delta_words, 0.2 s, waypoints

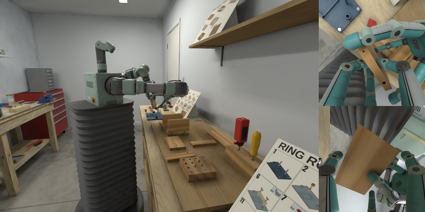R -50 229 1250, -96 26 7, -26 -97 2, 142, tips 0 -81 146, 71 41 147, -71 41 146. L -66 227 1253, 25 97 -4, 97 -25 -7, 10, tips 0 22 146, 8 -7 143, -2 -6 145. Base. Camera 462, 0 22 97, 100 1 0

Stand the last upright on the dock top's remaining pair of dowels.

R right 26 up 7 near 2 tipaway 0t500500500i500500500m500501500 L right 0 close 2t500477488i481513485m518520482 B500500500
